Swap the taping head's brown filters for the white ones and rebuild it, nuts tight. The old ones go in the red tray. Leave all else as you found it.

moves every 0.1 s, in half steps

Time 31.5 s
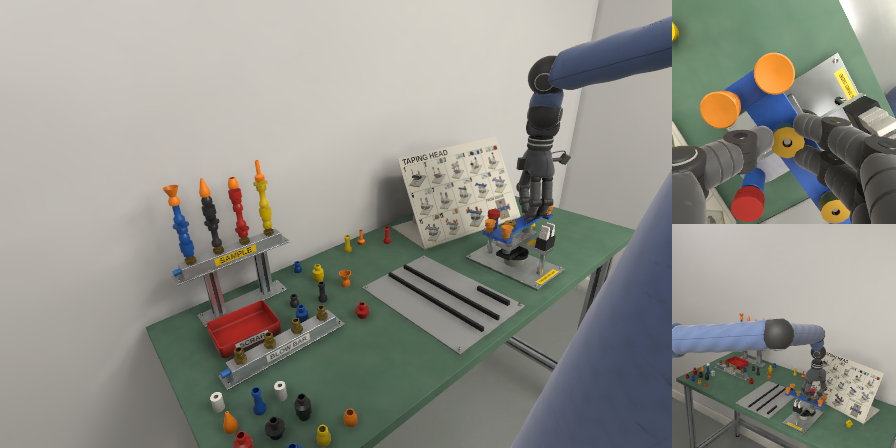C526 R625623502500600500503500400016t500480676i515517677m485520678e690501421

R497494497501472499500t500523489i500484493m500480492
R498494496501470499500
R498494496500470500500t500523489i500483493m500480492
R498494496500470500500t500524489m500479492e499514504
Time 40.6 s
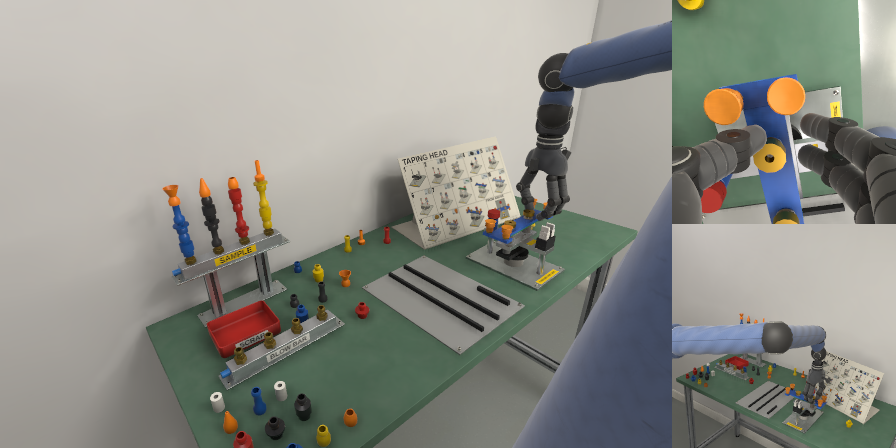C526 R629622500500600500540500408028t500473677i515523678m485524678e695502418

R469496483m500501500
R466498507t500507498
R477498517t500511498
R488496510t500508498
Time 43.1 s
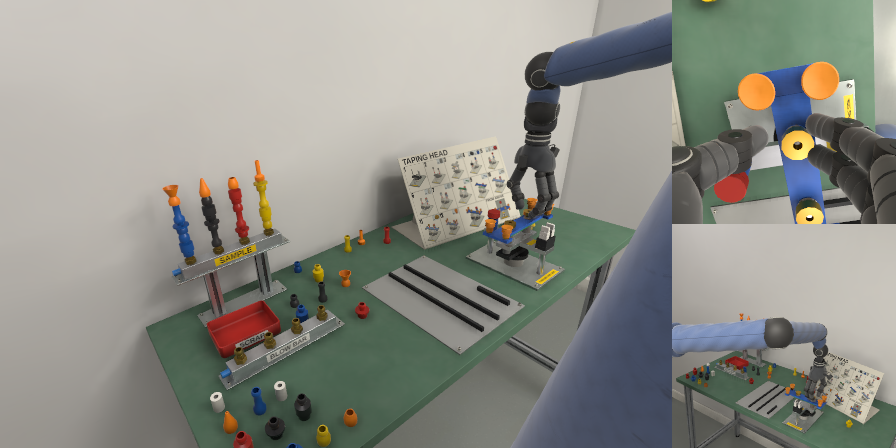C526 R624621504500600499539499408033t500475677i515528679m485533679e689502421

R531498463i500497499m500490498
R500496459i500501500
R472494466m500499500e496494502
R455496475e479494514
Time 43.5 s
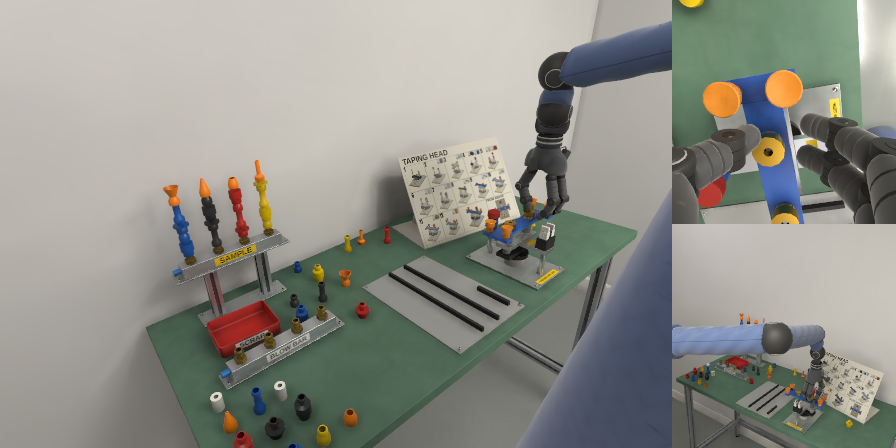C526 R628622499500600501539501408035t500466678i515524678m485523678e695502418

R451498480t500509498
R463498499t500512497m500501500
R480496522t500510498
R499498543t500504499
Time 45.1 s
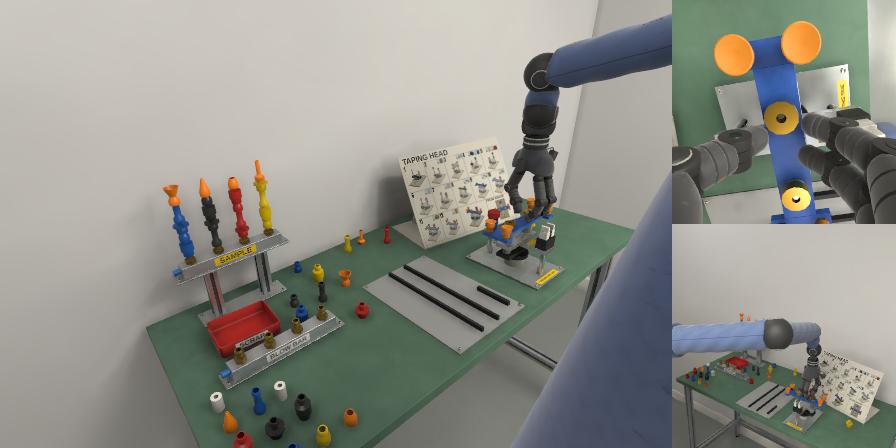C526 R620622499500600500540500408025t500476676i515524678m485524678e690501421

R515498546t500498501
R532496527e499502501
R543496501i500490498m500499500e519500488
R544498478i500490498m500492499
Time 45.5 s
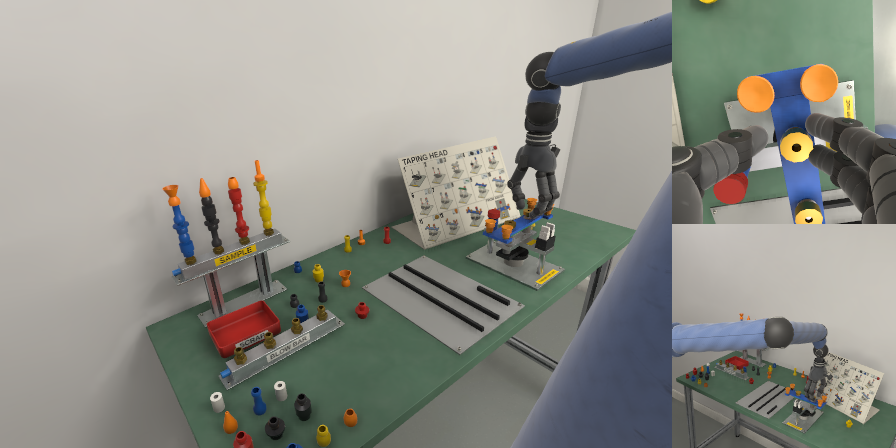C526 R626621504500600499540499408032t500474677i515526678m485532679e689501421

R527498462i500497499m500490498
R500496459i500501500m500496499
R473494467i500502500m500499500
R455496475
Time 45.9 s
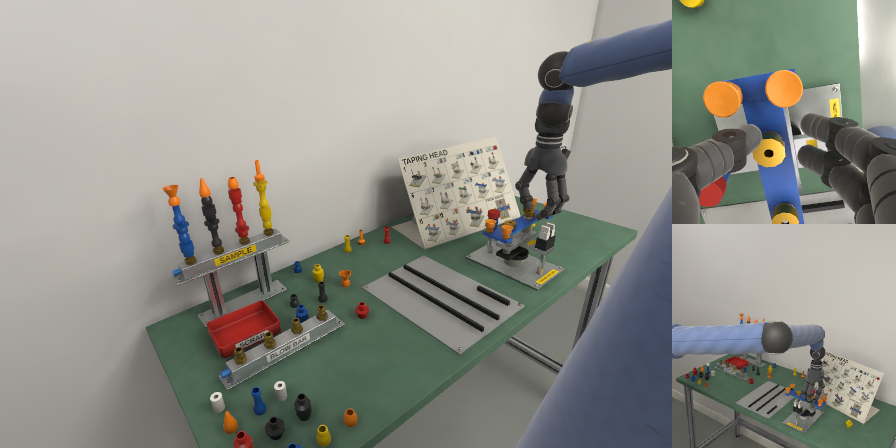C526 R628621499500600501539501408034t500467678i515524678m485523678e695502418

R451498480t500509498
R463500499499500499500t500511497m500501500
R478498524t500509498
R499498543t500502499
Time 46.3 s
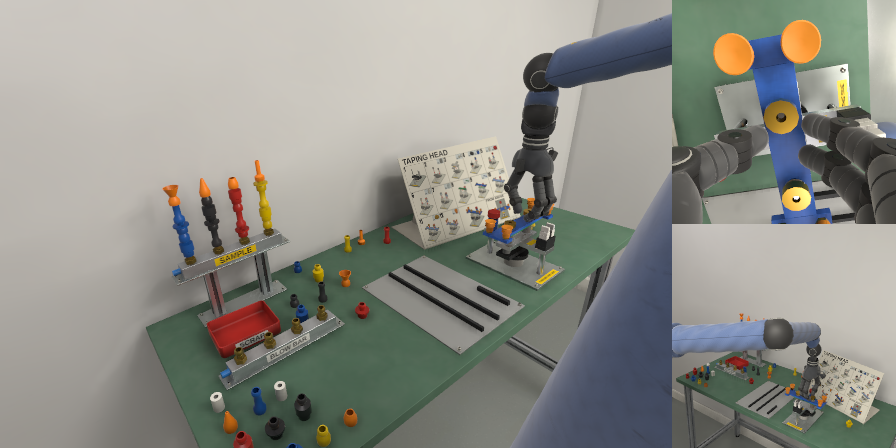C526 R620622499500600500539500408026t500476676i515525678m485524678e689501421

R516498547t500499500e474500517
R532496527t500497501i500494499e499502501
R543496501i500490499e523506486
R543500477i500491499m500491499e537508477
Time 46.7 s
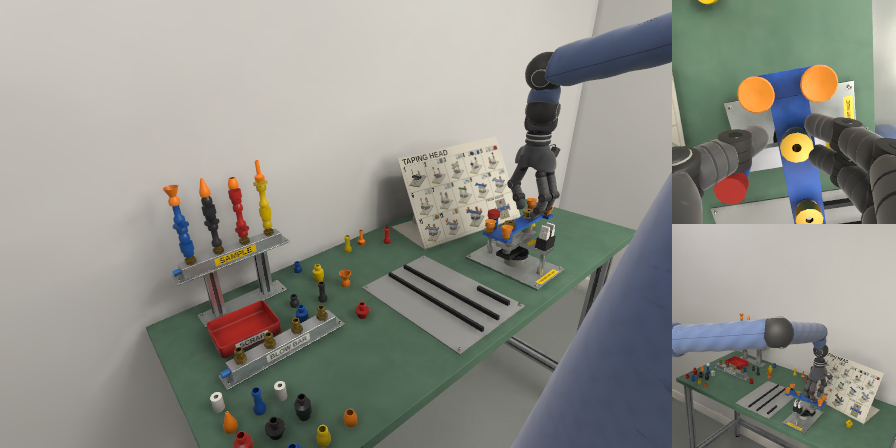C526 R626622504500600499539499408032t500475676i515526678m485533679e689501421

R527498462i500498500m500489498
R500496459i500501500m500495499
R475494471m500499500
R466496496m500501500
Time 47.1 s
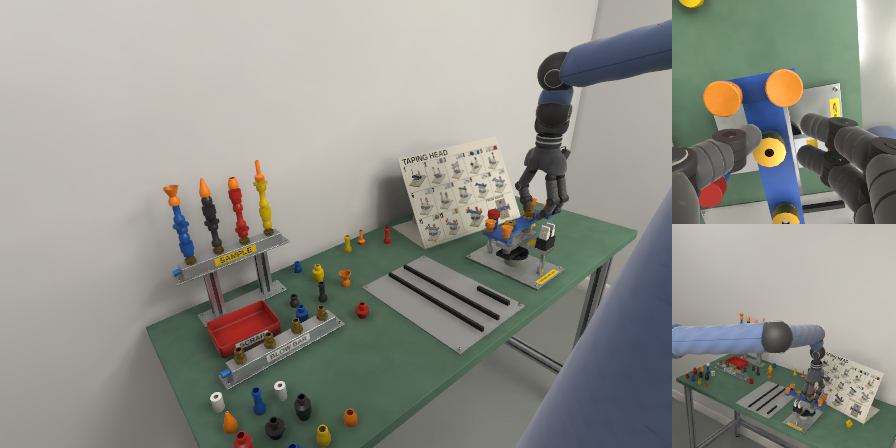C526 R627621499500600501539501408033t500467678i515524678m485523678e694501418

R471498514t500508498
R485498516t500509498m500501500
Rt500504499
Rt500501500
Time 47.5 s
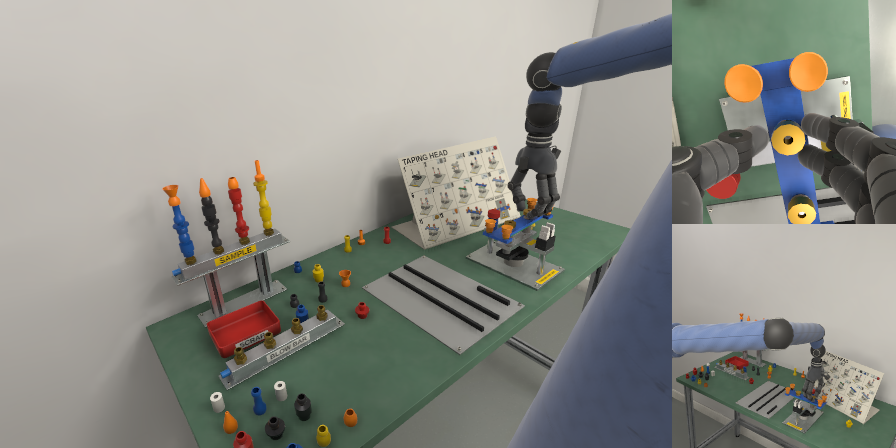C526 R624622502500600500539500408026t500476676i515524678m485524678e690501421

Rt500498500
hold
hold
Rt500504500i500495500m500495500
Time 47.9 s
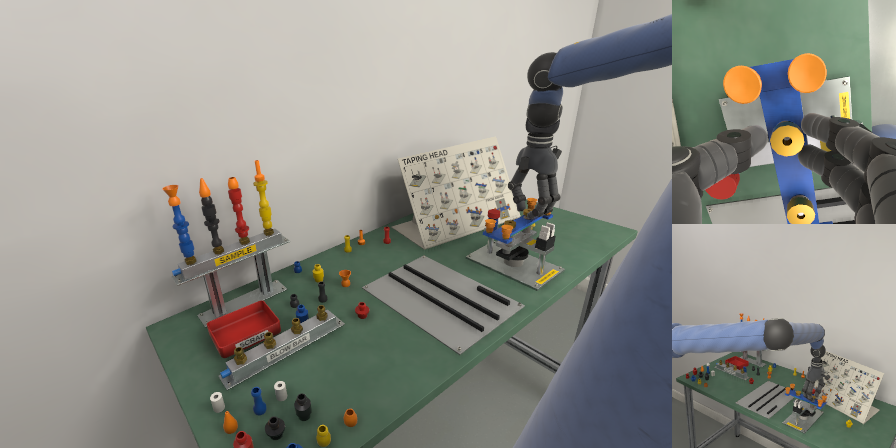C526 R624622501500600500539500408027t500474676i515524678m485524678e690501421

hold
Ri500495500
Rt500499500i500499500m500499500
Rt500503499i500498499m500498499
Rt500506498i500496498m500496498
Rt500508497i500494498m500494498
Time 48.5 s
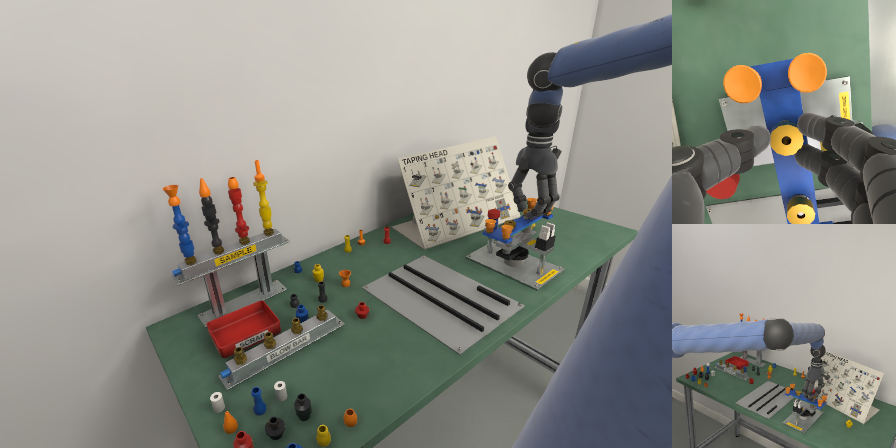C526 R624622501500600500539500408021t500477676i515521678m485521678e690501421

hold
R497484497t500507498
R496462496
R481452497i500494498
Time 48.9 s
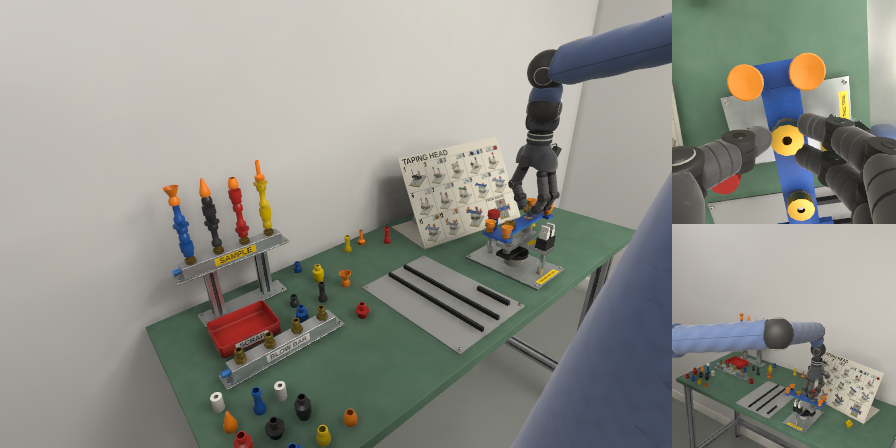C526 R624619502500600500539500408020t500478676i515521678m485521678e691500420

R457456496m500494498
R429468498e452482526
R407482499e432480536
R392492499
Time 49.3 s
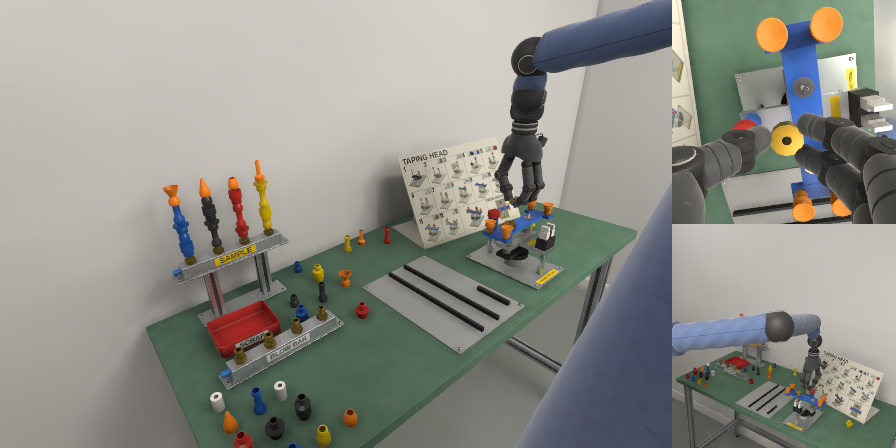C526 R610612502500600500539500408020t500478676i515520678m485521678e682496425

R388496498
R392498497
R399500498
R409514499e428508532
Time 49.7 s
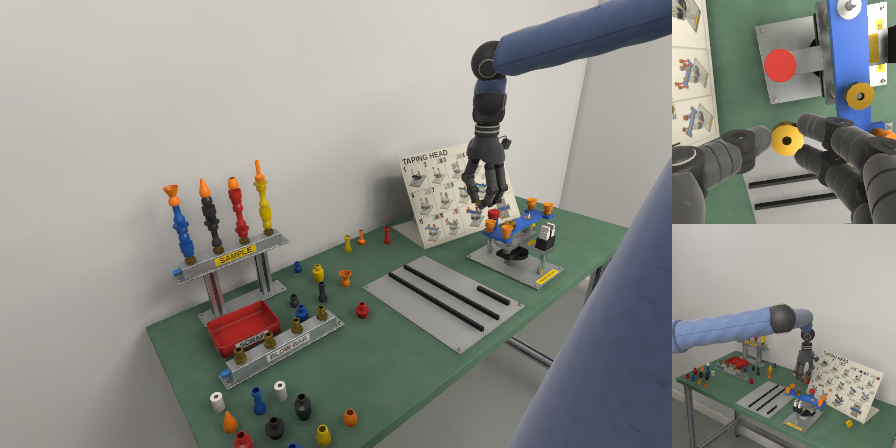C526 R587613502501600500539499408020t500478676i515520678m485521678e666495432

R421536498e432518530
R428558496
R430574496
R431580499
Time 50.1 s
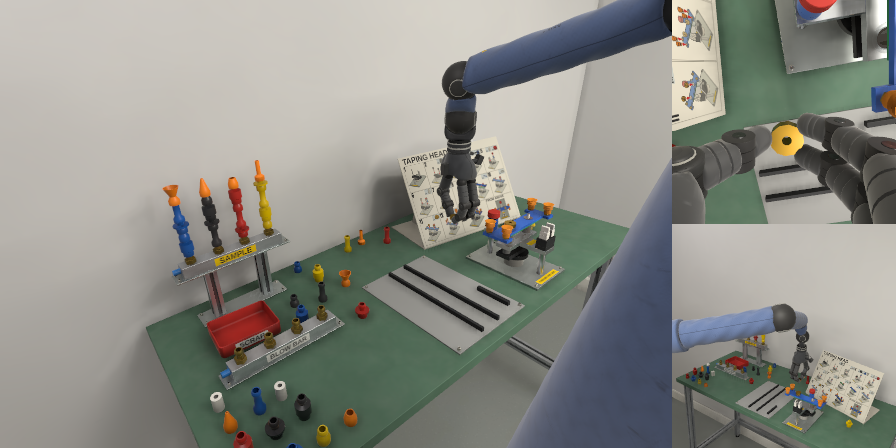C526 R571625502501600499539499408020t500478676i515520678m485521678e652500439

R432584497
R435582497e436550523
R440582497
R452574499
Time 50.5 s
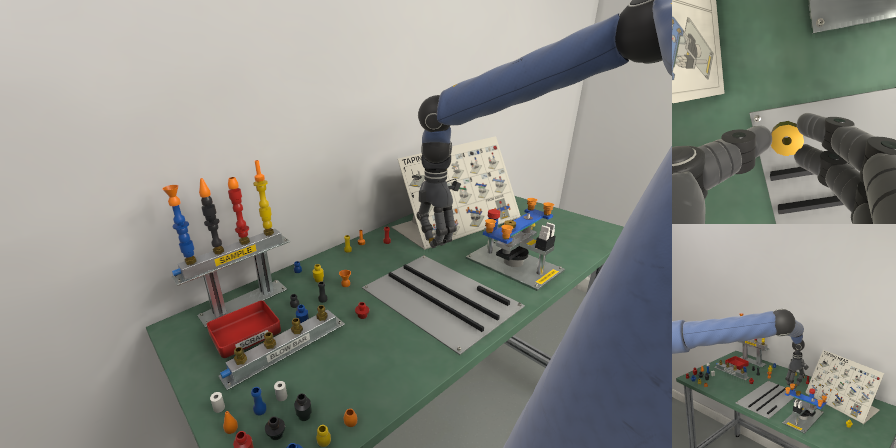C526 R557643502500600499539499408020t500478676i515520678m485521678e638510444

R470564497
R487546496
R497532497
R498518496
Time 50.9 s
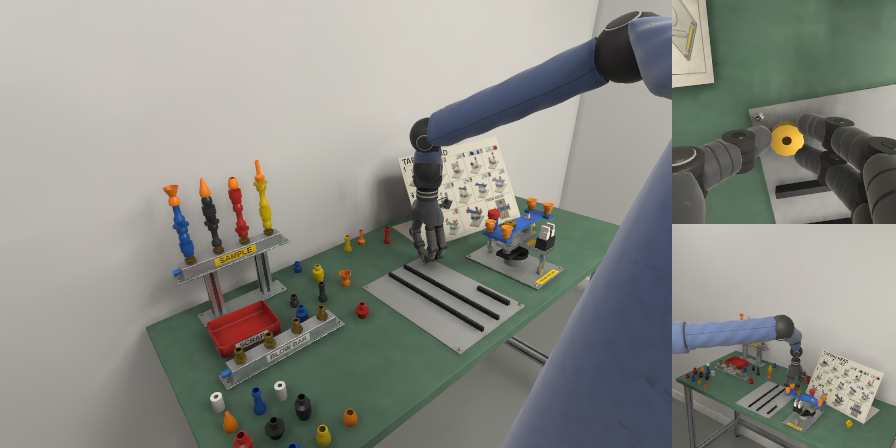C526 R553655502500600499539499408020t500478676i515520678m485521678e633518445

hold
hold
hold
hold
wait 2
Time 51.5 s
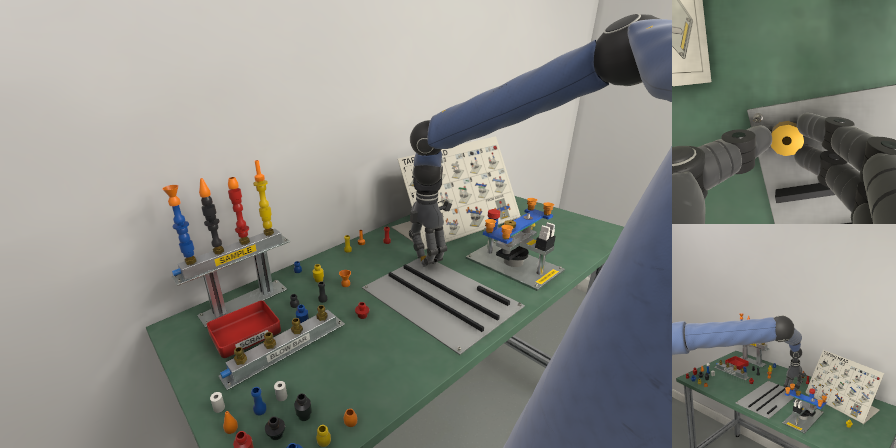C526 R553656502500600500539500408020t500478676i515520678m485521678e633518445

R501496499
hold
hold
R500496497
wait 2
R500500497
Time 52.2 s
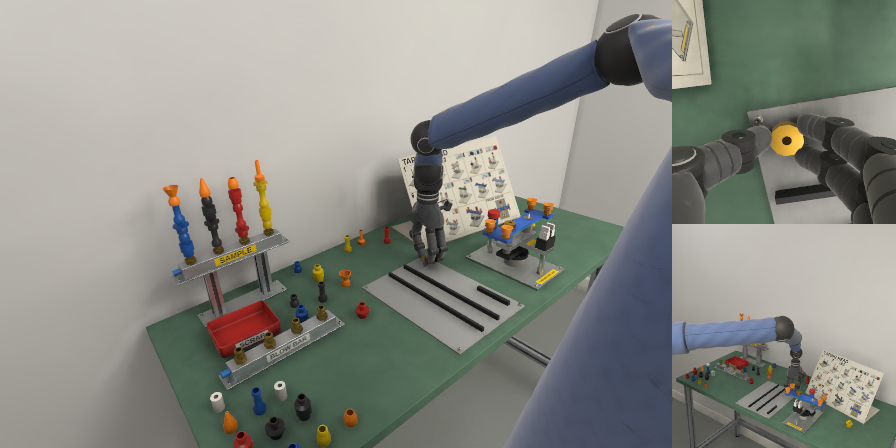C526 R553656502500600500539500408020t500478676i515520678m485521678e633518445

R500502497
R500504497
R500496497
hold
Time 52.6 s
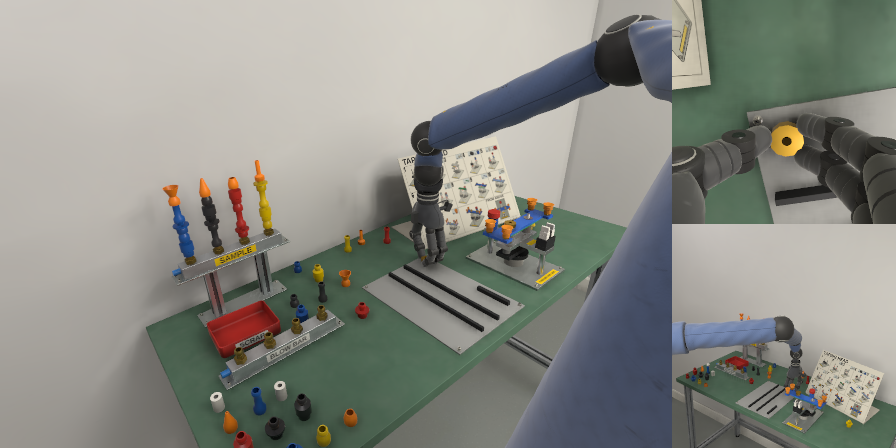C526 R553656502500600500539500408020t500478676i515520678m485520678e633519445

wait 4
Rt500504498i500497499m500497499
Rt500501500i500499500m500499500
Rt500499500i500501500m500501500
Rt500497500i500503500m500503500
Rt500496500i500504500m500504500
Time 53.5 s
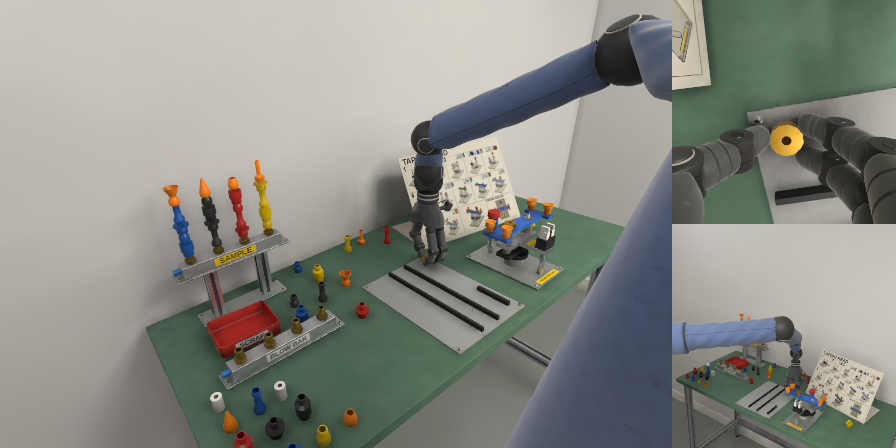C526 R554656502500600500539500408022t500476676i515521678m485521678e633519445

Rt500493500i500508500m500507500
hold
R498496496m500505500
hold
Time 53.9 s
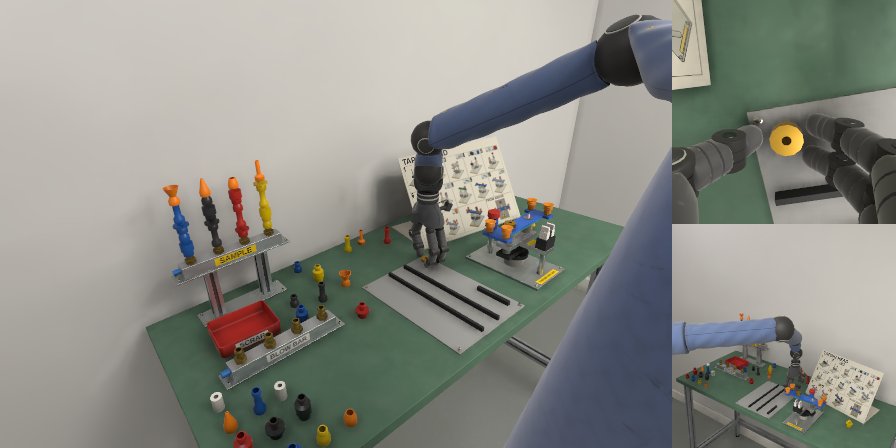C526 R553656502500600500539500408036t500470676i515529678m485528678e633519445

hold
hold
hold
R499486499
R500464497
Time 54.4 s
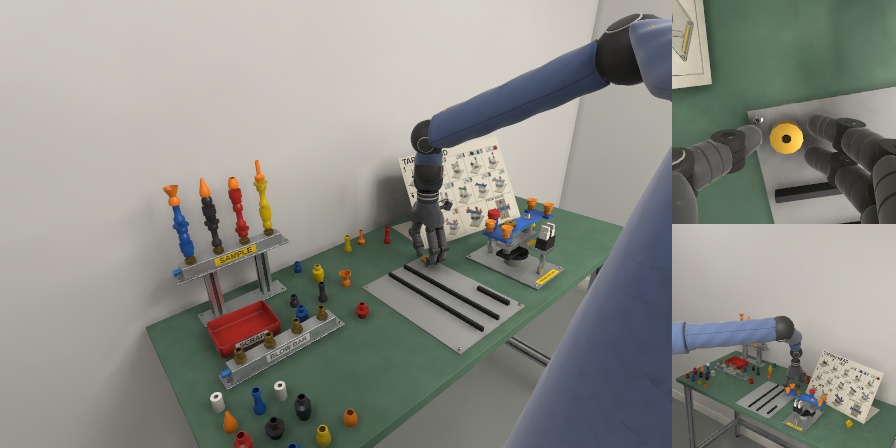C526 R553655502500600500539500408038t500469676i515530678m485530678e633518445

R501438496501502499500
R507416495500504500500
R517404494500504500500
R529400492500504500500e538448486
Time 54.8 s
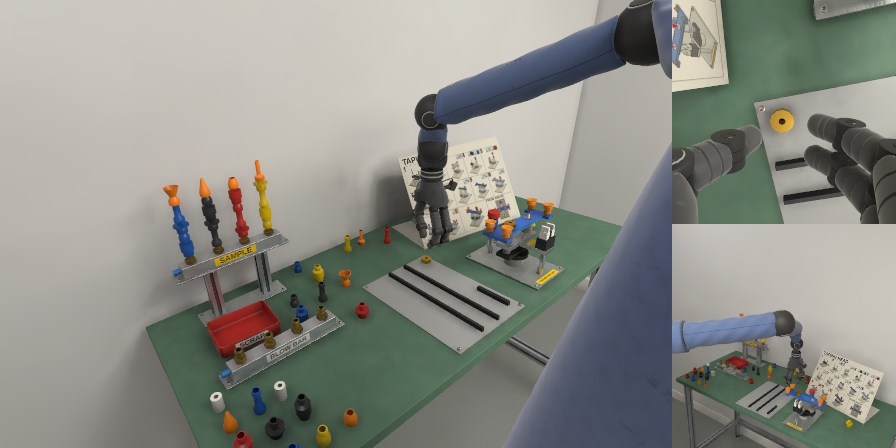C526 R556638501500600501537501407038t500469676i515530678m485530678e639510443

R538400486e543448482
R543402485499504499500e544452481
R546406485499504499500e543456480
R546406485499504499500
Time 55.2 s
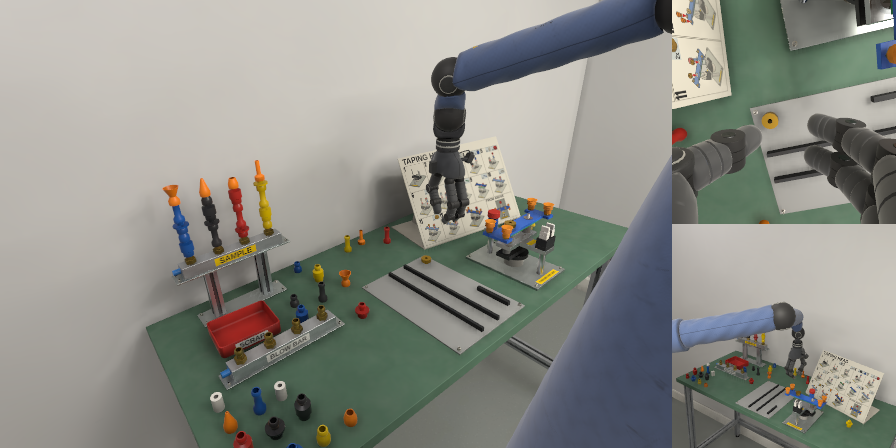C526 R566617499500600501535501406038t500469676i515530678m485530678e650498439

R546416485
R543432485499502499500
R550454484499502499500
R564472480499504499500
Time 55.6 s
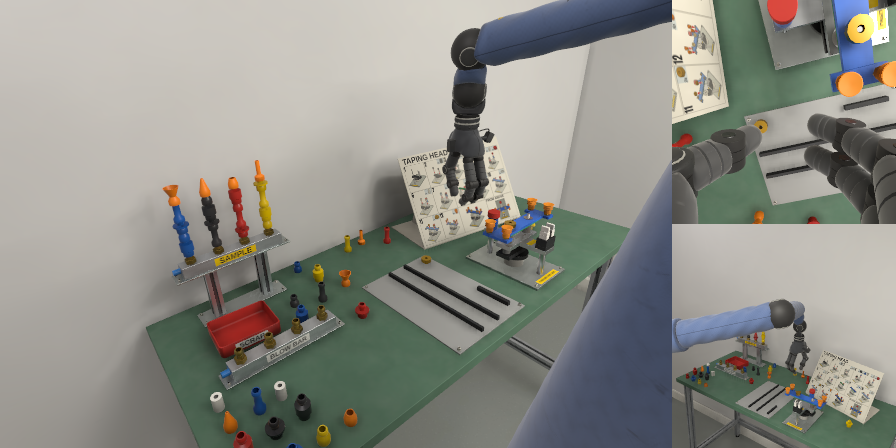C526 R576605496500600501533501406038t500469676i515530678m485530678e661492433

R582486475499504499500e568500473
R595490473499504499500e575504468
R596496471499504499500e582512464
R591508472e575520465
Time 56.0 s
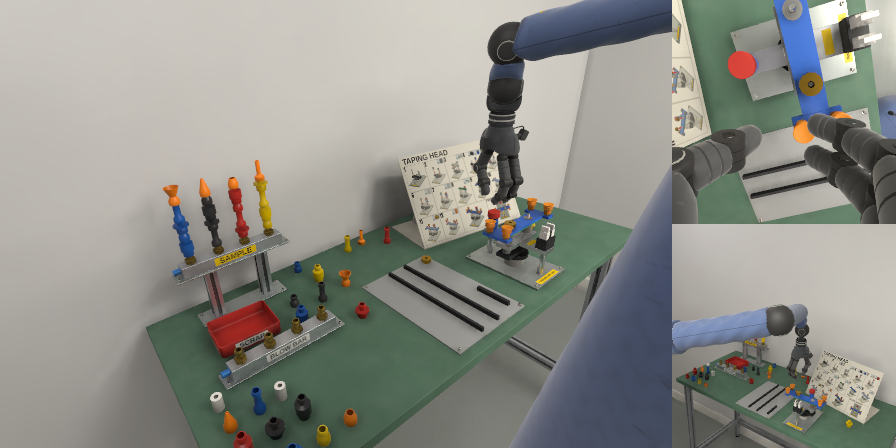C526 R594604491500600501530501405038t500469676i515530678m485530678e678493426

R574522475499502499500e560524473
R547542484499504499500e536528487
R525556490e514528499
R510562495
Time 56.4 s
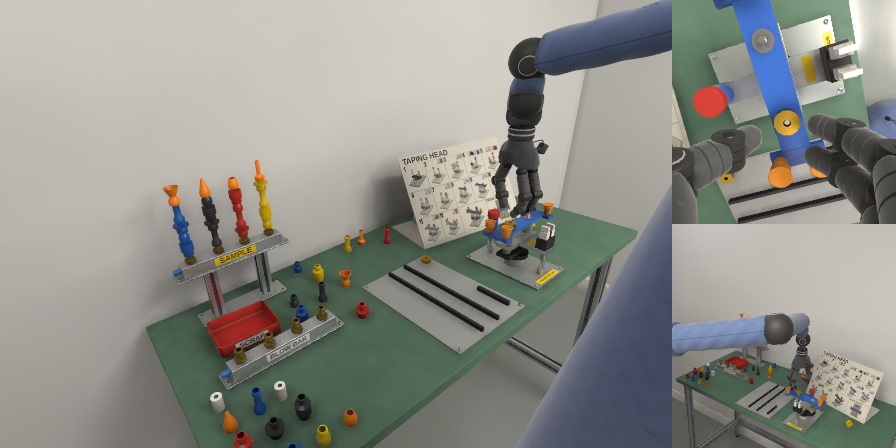C526 R606614488500600500529500404038t500469676i515530678m485530678e687497422

R500554497
R498544496
R498528496
R501510496
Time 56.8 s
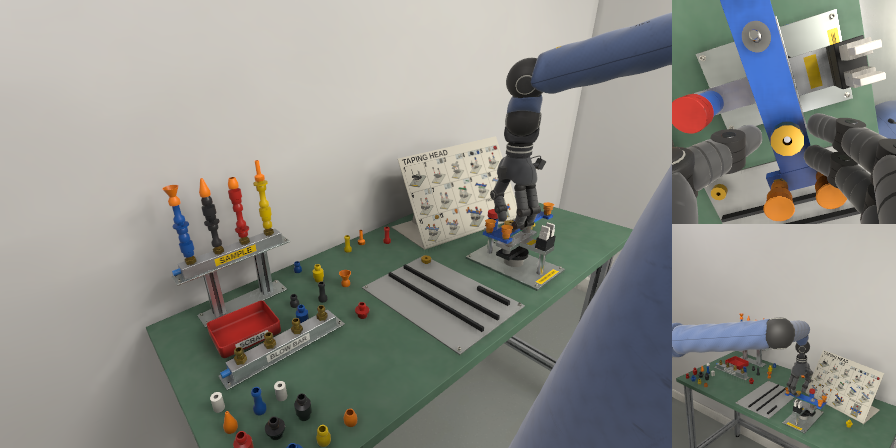C526 R606623488500600499528499404038t500469676i515530678m485530678e687502423

hold
hold
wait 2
R499498499
R497498497
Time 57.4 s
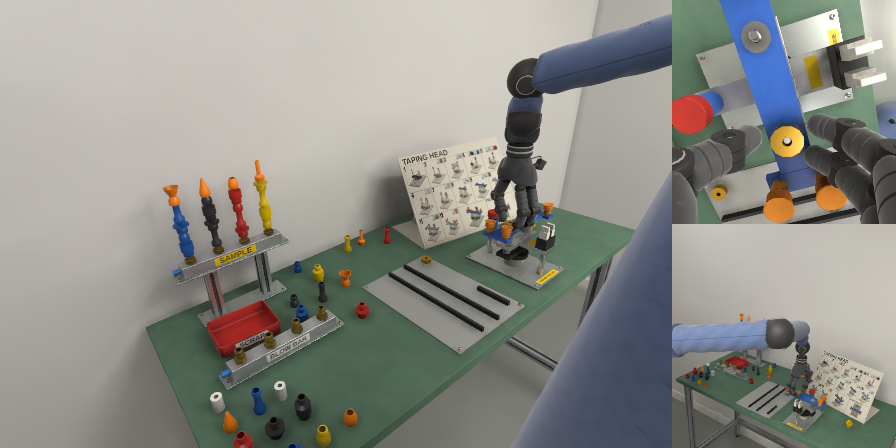C526 R606623488500600500528500404038t500469676i515530678m485530678e687502423

R497496497
hold
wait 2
Rt500505500i500495500m500496500
hold
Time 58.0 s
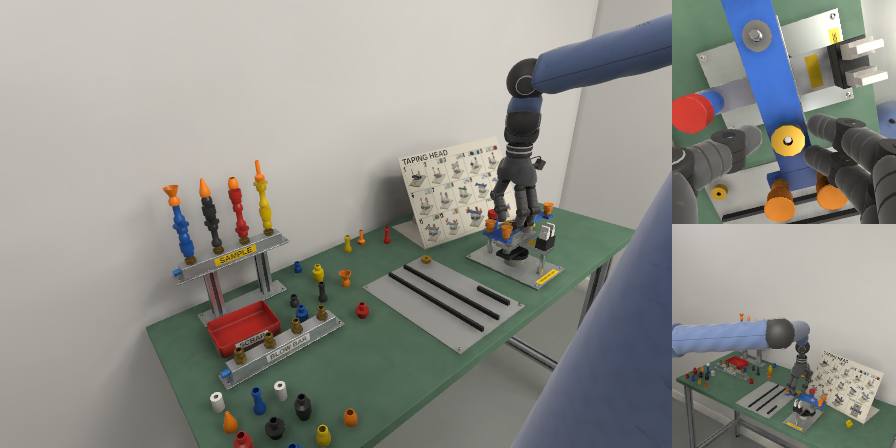C526 R606623488500600500528500404037t500470676i515529678m485529678e687502423

Rm500496500
Rt500505500i500495500m500496500
Rt500505500i500495500m500496500
Rm500496500
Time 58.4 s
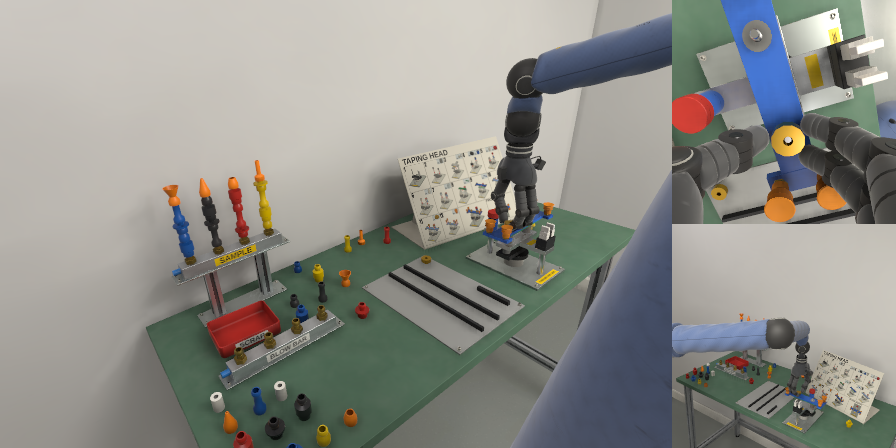C526 R606623488500600500528500404024t500476676i515523678m485524678e687502423

Rt500505500i500495500m500496500
Rt500504500i500495500m500495500
Rt500503499i500497499m500498499
Rt500514494i500489496m500489496
Rt500524488i500481492m500481492
